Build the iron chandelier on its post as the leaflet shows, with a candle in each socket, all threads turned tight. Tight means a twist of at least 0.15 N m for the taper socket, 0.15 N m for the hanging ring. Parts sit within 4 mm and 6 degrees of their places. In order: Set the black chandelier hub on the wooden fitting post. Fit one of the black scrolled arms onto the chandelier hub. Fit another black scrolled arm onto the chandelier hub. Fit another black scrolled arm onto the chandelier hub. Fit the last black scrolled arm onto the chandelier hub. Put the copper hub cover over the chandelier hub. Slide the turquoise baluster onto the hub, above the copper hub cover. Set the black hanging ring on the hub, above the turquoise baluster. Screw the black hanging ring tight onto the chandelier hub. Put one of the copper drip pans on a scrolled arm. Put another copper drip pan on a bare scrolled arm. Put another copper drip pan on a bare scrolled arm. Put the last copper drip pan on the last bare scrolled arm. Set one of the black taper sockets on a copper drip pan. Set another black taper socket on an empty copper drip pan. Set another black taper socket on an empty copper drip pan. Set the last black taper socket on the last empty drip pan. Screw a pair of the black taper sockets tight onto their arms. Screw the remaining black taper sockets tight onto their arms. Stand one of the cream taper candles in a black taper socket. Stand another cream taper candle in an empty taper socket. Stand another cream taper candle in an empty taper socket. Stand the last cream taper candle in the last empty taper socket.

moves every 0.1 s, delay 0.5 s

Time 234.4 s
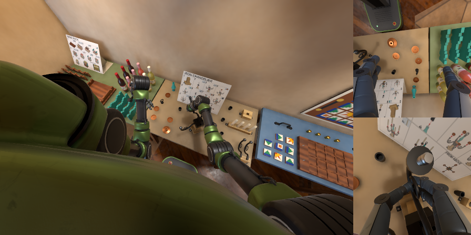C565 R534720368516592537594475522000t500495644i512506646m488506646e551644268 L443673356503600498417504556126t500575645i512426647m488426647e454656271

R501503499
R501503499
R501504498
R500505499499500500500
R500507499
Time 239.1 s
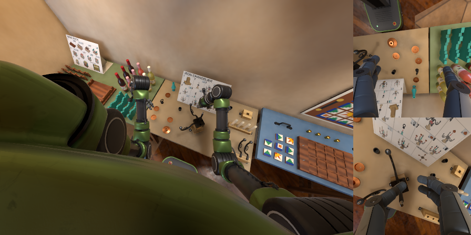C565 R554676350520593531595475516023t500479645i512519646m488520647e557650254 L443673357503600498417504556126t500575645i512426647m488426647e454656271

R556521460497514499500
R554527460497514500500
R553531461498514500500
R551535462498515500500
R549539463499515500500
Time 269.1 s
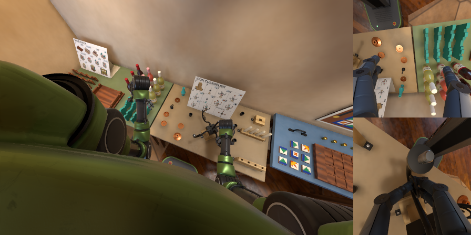C565 R582728298481592466406473479000t500494644i512505646m488506646e558656230 L443672357503600498417504556126t500575645i512426647m488426647e454656271

hold
hold
hold
R500500499t500509496i500491496m500490495 Lt500492500i500509500m500509500
Rt500499500i500499500m500499500 Lt500488500i500512500m500512500
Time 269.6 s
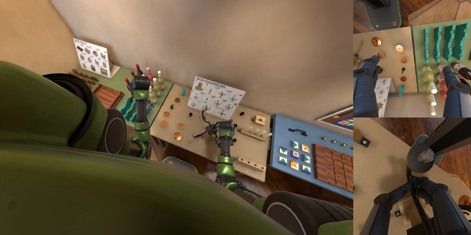C565 R582731298480593468406473478000t500494644i512505646m488506646e558656230 L443672357503600498417504556126t500575645i512426647m488426647e454656271

Rt500498500i500502500m500502500 Lt500488500i500511500m500511500
Rt500497500i500503500m500503500 Lt500489499i500511499m500511499
Rt500497500i500504500m500504500 Lt500489500i500511500m500511500
Rt500492500i500509500m500508500 Lt500489500i500511500m500511500
Rt500488500i500511500m500512500 Lt500488500i500512500m500512500
Rt500491501m500510500 Lt500488500i500512500m500512500
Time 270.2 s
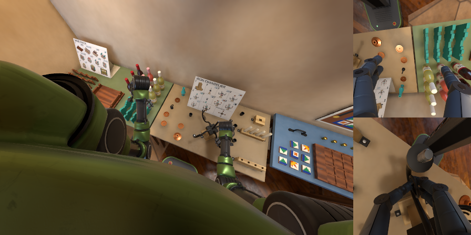C565 R582731298480593468406473478000t500493644i512506646m488506646e558656230 L443672357503600498417504556113t500566646i512436647m488436647e454656271

Rm500506500 Lt500489500i500512500m500512500
Rm500501500 Lt500488500i500512500m500512500
Lt500489500i500511500m500511500
Lt500493499i500505499m500505499
Lt500498500i500502500m500502500
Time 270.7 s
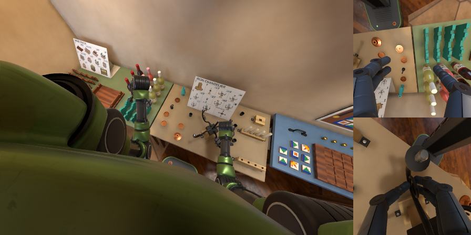C565 R582731298481593468406473478015t500483645i512515646m488516646e558656230 L443672357503600498417504556081t500550646i512451647m488451647e454656271

Lt500494499i500504499m500504499
Lt500487497i500511498m500511498
Lt500496500i500503500m500503500
R501494500 L505505495500499500500t500503501i500499501m500499501
R502483501 L513515490501498500500
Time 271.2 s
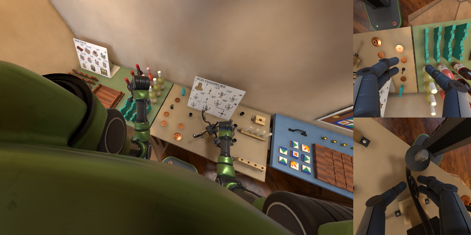C565 R582731298481593468406473478022t500480646i512519646m488519646e558656230 L443672357503600498417504556052t500535645i512466646m488466646e454656271

R503473503 L523527483501495499500
R503466504 L532538476502492498500
R505461504501502500500 L538545472503489498500
R508454503502504499500 L541549469503487498500
R516450498505507497500 L543551469504485498500
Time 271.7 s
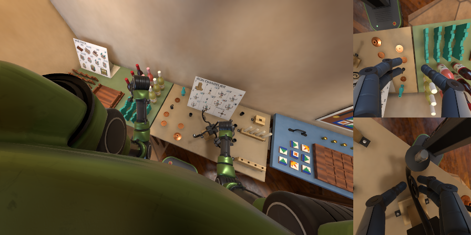C565 R583730298481593468406473478022t500480646i512519646m488519646e558656230 L444673356503600498417504556044t500530645i512470646m488470646e454656269

R526447490507511495500 L543551469505483497500
R535449483508513494500 L542551469505482497500
R540450478509514494500 L542551468505481497500
R544452475509514493500 L542551468505480498500
R545454474509515492500 L543551469506479498500
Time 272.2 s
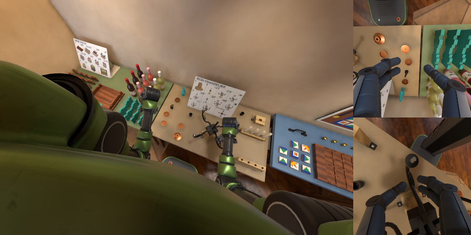C565 R585715300480594471405474480022t500480646i512519646m488519646e558656229 L458690347505600502410504544048t500533646i512468647m488468647e451655256

R546455475508514492500 L543551470506480498500
R546456475507513492500 L543551470505481498500
R546457475506512493500 L542551470505482498500
R546460476505511493500 L542550470504484499500
R543467478504509494500 L538545472503487499500
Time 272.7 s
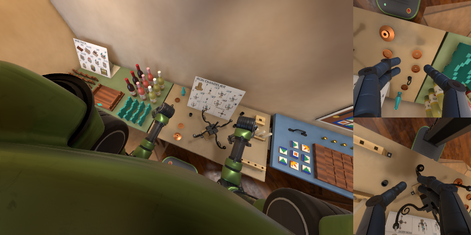C565 R600695294484598486401484496022t500480646i512519646m488519646e556656224 L476711335506599511402504520048t500533646i512468647m488468647e445654252

R537477481503507495500 L532537477502491499500
R526487486502505496500 L523526483501494499500
R514494491
R505497496
hold
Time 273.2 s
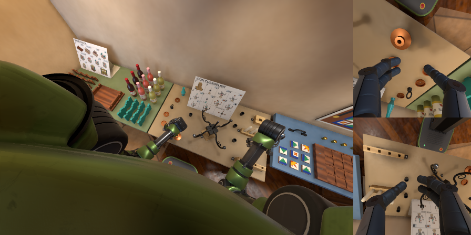C565 R619677285493600498401493512022t500480646i512519646m488519646e558656226 L493733323503598520400504495048t500533646i512468647m488468647e447655259

hold
hold
hold
hold
L500500500
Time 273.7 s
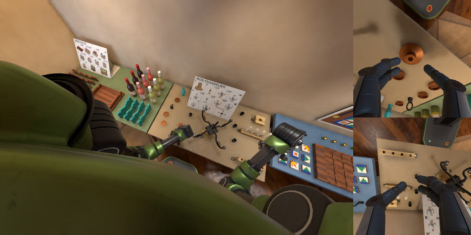C565 R628673281496600501402496518022t500480646i512519646m488519646e559656227 L500741318502598522401505488048t500533646i512468647m488468647e449656262

L500500501
hold
hold
hold
hold
hold
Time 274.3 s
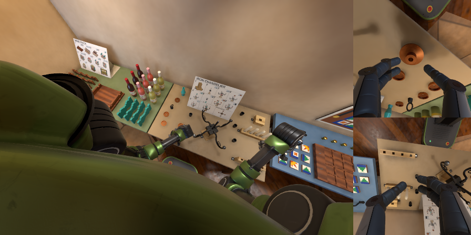C565 R628673281497600501402497518022t500480646i512519646m488519646e559656227 L500741318503598521401505488048t500533646i512468647m488468647e450656262

hold
hold
L499500499
hold
R498499499
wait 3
L500507499
L501514500
L502520501
L502521503
L501519503
L499517503
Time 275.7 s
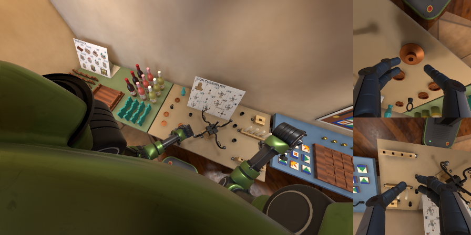C565 R628673281497600501402497518022t500480646i512519646m488519646e559656227 L500741318503598521401505488048t500533646i512468647m488468647e450656263

hold
L499505500
hold
hold
hold
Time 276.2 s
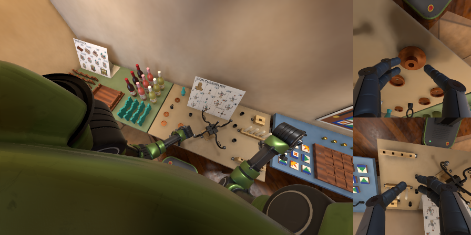C565 R628673281497600501402497518022t500480646i512519646m488519646e559656227 L501749319502598521401505488048t500533646i512468647m488468647e454656265

Lt500495500i500505500m500505500
hold
Lt500495500i500505500m500505500
Lt500495500i500505500m500505500
Lt500495500i500505500m500505500
Lt500495500i500505500m500505500
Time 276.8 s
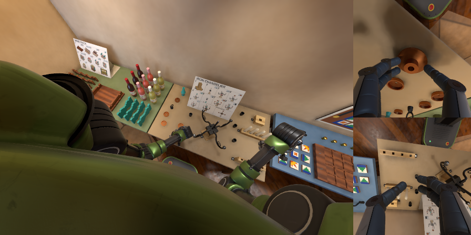C565 R628673281497600501402497518022t500480646i512519646m488519646e559656227 L501751320503598521401505488047t500533646i512469647m488469647e455656266

Lt500495500i500505500m500505500
Lt500495500i500505500m500505500
Lt500495500i500505500m500505500
Lt500495500i500505500m500502500
Lt500496499i500503499m500504499
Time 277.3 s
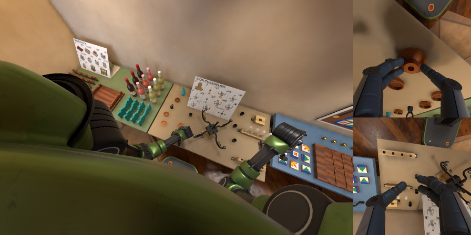C565 R628673281497600501402497518022t500480646i512519646m488519646e559656227 L501751320503598521401505488031t500525646i512477647m488477647e455656266

Lt500487494i500510496m500510496
Lt500479490i500516493m500517493
Lt500478489i500518493m500518493
Li500518493m500518493
hold
L500493500500501500500
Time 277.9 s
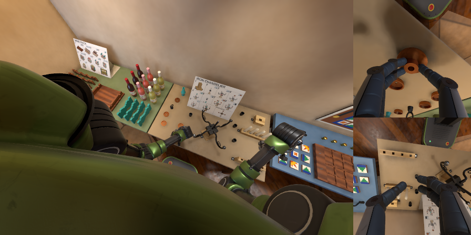C565 R628673281497600501402497518022t500480646i512519646m488519646e559656227 L501751320503598521401505488022t500519646i512481647m488480647e454656266

L500482500500502500500
L503467500500506500500
L508453499500511500500
R499499499 L514442499500517500500
L519437498500522500500
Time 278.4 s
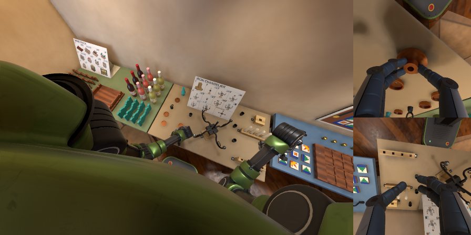C565 R628673281497600501402497518022t500480646i512519646m488519646e559656227 L501751320503598521401505488019t500518644i512481646m488481646e454656266

L524435499500525500500
L526436499500527500500
L529437500500529500500
L531438501500531500500
L534439501500532499500
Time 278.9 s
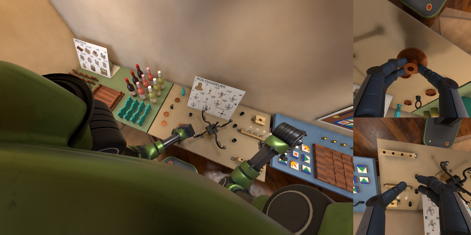C565 R628673281497600501402497518022t500480646i512519646m488519646e559656227 L505733320506598520400505505019t500518644i512481646m488481646e449656262

L536440502500533499500
L538441502501534500500
L540442503501535500500
L542445503501535500500
L545448505500535500500
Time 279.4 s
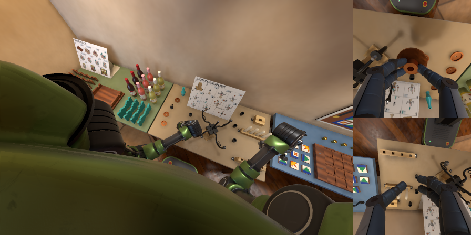C565 R628673281497600501402497518022t500480646i512519646m488519646e559656227 L518707320514598516411506545019t500518644i512481646m488481646e449656263

L550452506500535500500
L554456506500534499500
L557463506500533499500
L561470507500531499500t500480492m500519493
L563479507501528499500
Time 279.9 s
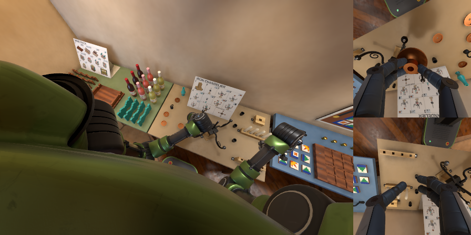C565 R628673281497600501402497518022t500480646i512519646m488519646e559656227 L535684321520598507443505582019t500518644i512481646m488481646e460656268

L564489507501525499500
L558498506500520499500
L549503504500514499500
L535505502500509499500
hold
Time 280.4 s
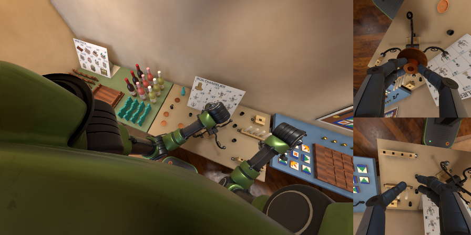C565 R628673280497600501402497518022t500480646i512519646m488519646e559656227 L559670324521598497485506599020t500518644i512482646m488481646e479652276

hold
L500500499
hold
hold
hold
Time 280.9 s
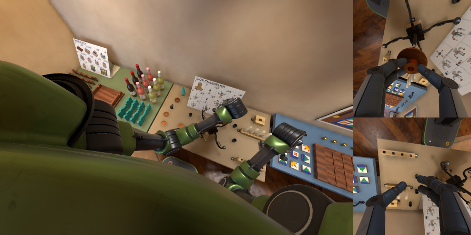C565 R627673280497600501402497518022t500480646i512519646m488519646e559656227 L578671326520598493506506600020t500518644i512482646m488481646e491646281

hold
hold
hold
hold
hold
L498498500
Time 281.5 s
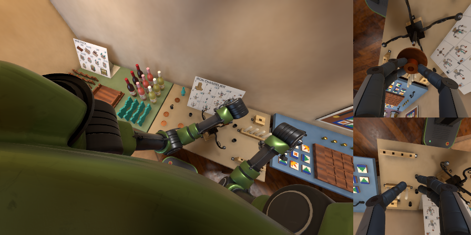C565 R627673280497600501402497518022t500480646i512519646m488519646e559656227 L579671326520598493506506600020t500518644i512482646m488481646e491646281

hold
L498498500
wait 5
L487500499500500501500
L478502500
L473505500499500502500
L476507500499500503500
L483510500
L491511500
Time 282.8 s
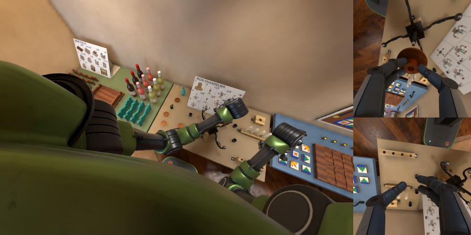C565 R627673280497600501402497518022t500480646i512519646m488519646e559656227 L578671326520598493506506600020t500518644i512482646m488481646e491646281

L496512500
L498512499
L498515499
L498518499500500499500t500480492i500519493
L498523499500500496500
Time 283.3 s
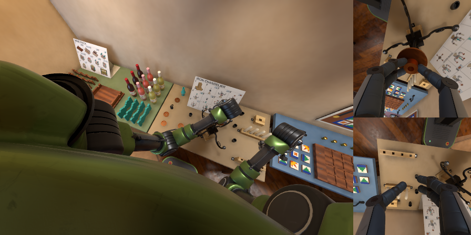C565 R628673280497600501402497518022t500480646i512519646m488519646e559656227 L570674326517598493506507600020t500518644i512482646m488481646e486649279

L497528500500500492500
L496533500500500488500
L496535499499500485500
L496535499499500485500
L496535499499500486500
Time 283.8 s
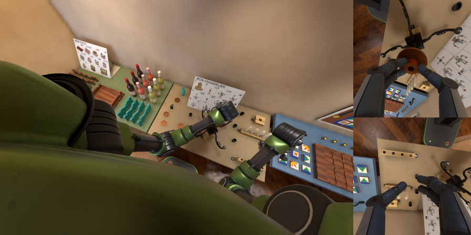C565 R627673280497600501402497518022t500480646i512519646m488519646e559656227 L570681326517598492506507600020t500518645i512482646m488481646e483650278

L497536499500500489500
L497536499
L498533499
L498530499
L498525499
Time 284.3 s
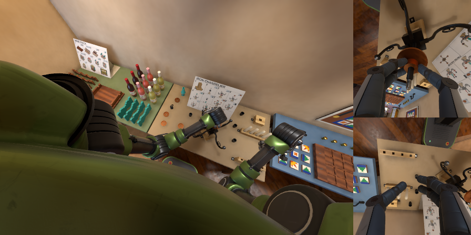C565 R627673280497600501402497518022t500480646i512519646m488519646e559656227 L570694326533594491507507600020t500519645i512482646m488481646e472653275

L498519499
hold
hold
hold
L498501500
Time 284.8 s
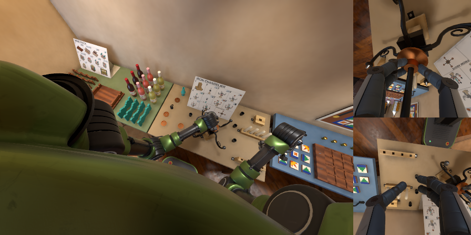C565 R628673281497600501402497518022t500480646i512519646m488519646e559656227 L570708326540591491507506600020t500519645i512482646m488481647e469654273

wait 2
Lt500489496i500509497m500510496
Lt500501500i500501500m500501500
Lt500502500i500499500m500499500
Lt500502500i500497500m500497500
L499500499t500503499i500496500m500496499
L499500499t500507500i500491500m500491499
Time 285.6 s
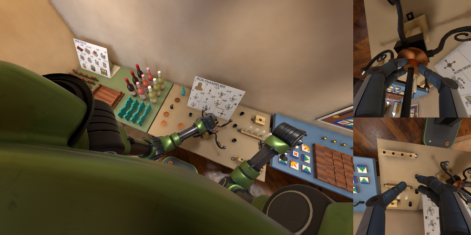C565 R628673281497600501402497518022t500480646i512519646m488519646e559656227 L569712326540591492507506600020t500519645i512482646m488481647e469654274

Lt500511500i500488500m500489499
Lt500508501i500489501m500492500
Li500494500
hold
L496493500i500501500
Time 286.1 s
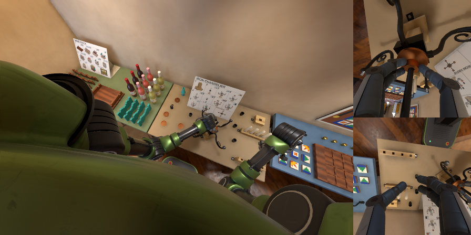C565 R628673281497600501402497518022t500480646i512519646m488519646e559656227 L569712326540591491507506600027t500523645i512479646m488478647e469654273

L492483501
L484473501i500501501
L474467500
L461469499
L446477501
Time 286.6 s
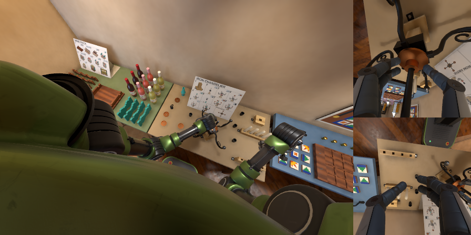C565 R628673280497600501402497518022t500480646i512519646m488519646e559656227 L569712326540591492507506600046t500532646i512468646m488469646e469654273

L436487506
L432496514500499500500
L433502524500496501500
L437507533500493502500
L442509540500489503500
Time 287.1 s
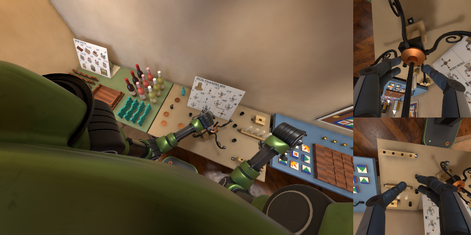C565 R627673280497600501402497518022t500480646i512519646m488519646e559656227 L560702327541591492507506600046t500532646i512469647m488469646e460656269

L447511546500486503500
L451512551500484503500
L455512555500482504500
L459513558500481504500
L463513561499481505500
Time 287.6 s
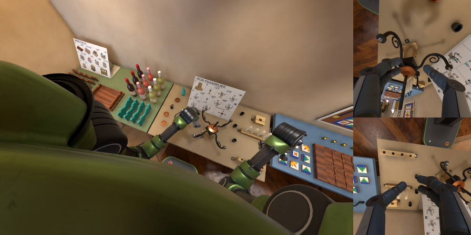C565 R628673281497600501402497518022t500480646i512519646m488519646e560656227 L534701335540591493503506600046t500532646i512469647m488469646e450656261

L467514563499481504500
L470514565499481504500
L473516566499481504500
L477517567499482504500
L481519566499483504500
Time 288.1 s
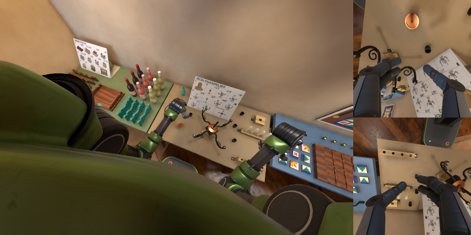C565 R628673281497600501402497518022t500480646i512519646m488519646e559656227 L515706357537593501479507598046t500532646i512469647m488469646e455656267

L485520565499485504500
L490521558499488503500
L494520549500491502500
L498516534500494501500
L499508519
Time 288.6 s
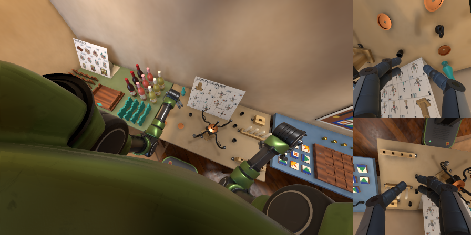C565 R628673280497600501402497518022t500480646i512519646m488519646e559656227 L503713384531595507455508589046t500532646i512469647m488469646e462653287

hold
hold
L500499499
hold
B501500500
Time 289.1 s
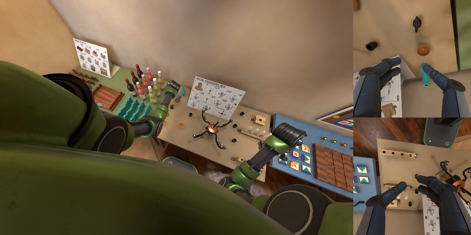C565 R628673280497600501402497518022t500480646i512519646m488519646e559656226 L500722405527596510442508581046t500532646i512469647m488469646e468645306

B507499500
B518497500
B530496500
B538495500
B543494500
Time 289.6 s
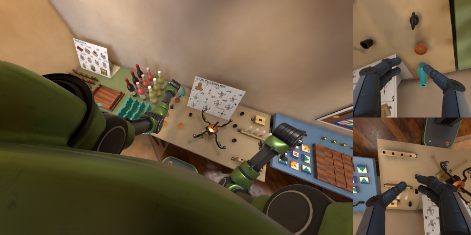C565 R628673280497600501402497518022t500480646i512519646m488519646e559656227 L500722406527596510441508581046t500532646i512469647m488469646e468645307

B543493500
B539494500
B530496500
L497496494501500500500 B518497500
hold
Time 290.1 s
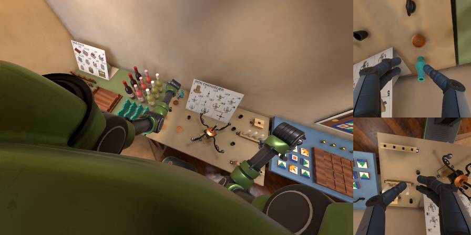C565 R628673281497600501402497518022t500480646i512519646m488519646e561656230 L501722407527596511441508581046t500532646i512469647m488469646e470644311

hold
hold
hold
hold
hold
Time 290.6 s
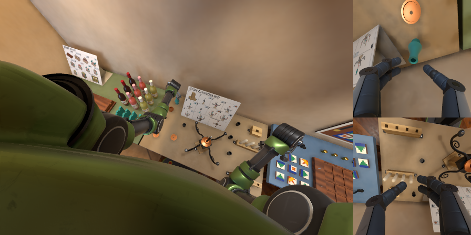C566 R627673278497600500402497518022t500480646i512519646m488519646e557656223 L499722404526596510441508581046t500532646i512469647m488469646e466645303

L500500501
hold
hold
hold
hold
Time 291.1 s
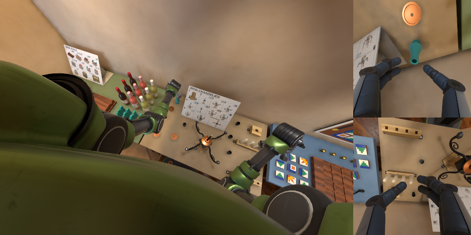C565 R628673281497600501402497518022t500480646i512519646m488519646e560656227 L500722406526596511441507581046t500532646i512469647m488469646e469644308

hold
hold
hold
hold
hold
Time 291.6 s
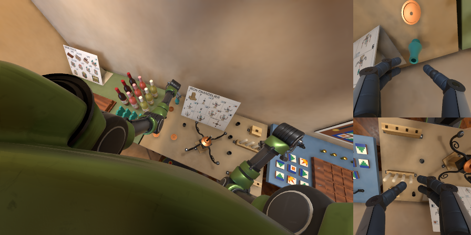C565 R628673280497600501402497518022t500480646i512519646m488519646e559656227 L500722406526596511441507581046t500532646i512469647m488469646e468645307

hold
hold
hold
L500499499
hold
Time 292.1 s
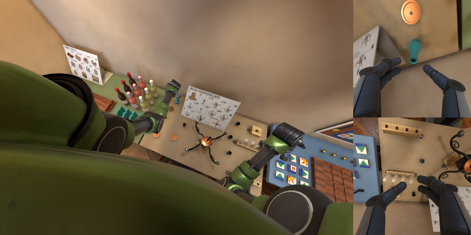C565 R628673280497600501402497518022t500480646i512519646m488519646e559656226 L500722406526596511441507581046t500532646i512469647m488469646e468645306

L500499498
hold
hold
hold
L501507502
